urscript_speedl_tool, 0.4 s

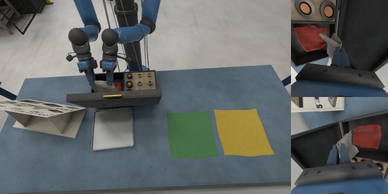R -305 581 394, 5 86 -51, 0 51 86, 12. L -213 584 393, -18 84 -51, -1 -52 -86, 4. Base. Camera 788, -3 89 46, 100 4 0

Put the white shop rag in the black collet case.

speedl(in_tool([-0.002, 0.047, 0.098, 0.16, 0.18, 0.27]), a=5) # right
rq_move(237) # right
speedl(in_tool([0.024, -0.018, 0.110, -0.09, -0.21, 0.32]), a=5) # left
rq_move(255) # left
set_base([0.000, 0.000, 0.000])
